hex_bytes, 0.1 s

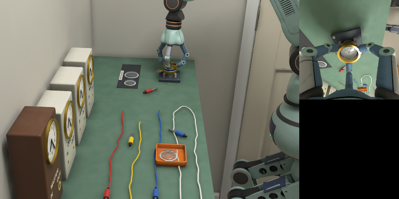R 99 628 1496, -3 99 -11, 69 -6 -72, 51, tips 0 -35 139, 29 16 138, -28 17 138. Base. Camera 678, 1 46 89, 100 -3 0

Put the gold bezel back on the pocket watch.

7F07FD808800800800BDD800800800800800800800800800800800800
